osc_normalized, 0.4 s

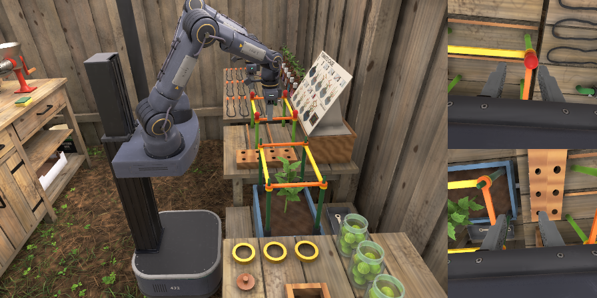R 483 -40 1029, 0 0 -100, -1 100 0, 45. L 437 375 1007, 0 0 -100, -1 100 0, 45. Base. Camera 344 -1137 1561, -4 85 -53, 100 1 -6

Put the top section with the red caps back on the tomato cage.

[-0.019, 0.564, 0.005, 0.000, 0.000, 0.000, 0.19, 0.138, 0.061, -0.056, 0.000, 0.000, 0.000, 0.19, 0.000, 0.000, 0.000]
